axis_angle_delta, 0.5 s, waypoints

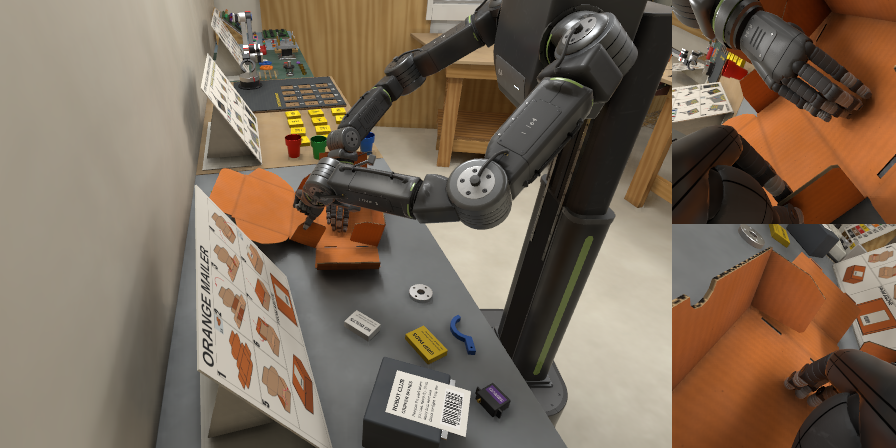R 484 4 813, 1 1 -100, 9 100 1, 81, tips 13 -10 103, 18 89 104, 3 90 104, -11 90 102, -24 88 86. L 574 123 875, 34 2 -94, -6 100 0, 0, tips 11 -34 104, 14 -44 106, 6 -37 53, -8 -34 48, -18 -34 44. Base. Camera 496 975 1463, 1 -82 -57, -100 -1 -1

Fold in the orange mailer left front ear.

right position: -0.1 0.0 -1.1; rotation: -0.96 0.28 0.05 2.8; thumb: 0.0 0.0 0.0; index: 0.0 0.0 0.0; middle: -0.2 0.5 0.2; ring: 0.0 0.0 0.0; little: 0.1 0.0 0.0
left position: -4.0 0.0 -0.3; rotation: 0.02 -1.00 -0.02 17.4; gripper: 0.0; thumb: 0.5 -2.7 -1.4; index: 0.6 2.7 -1.5; middle: 0.0 0.0 0.0; ring: 0.0 0.0 0.0; little: 0.0 -0.1 -0.1
base: 0.0 0.0 0.0
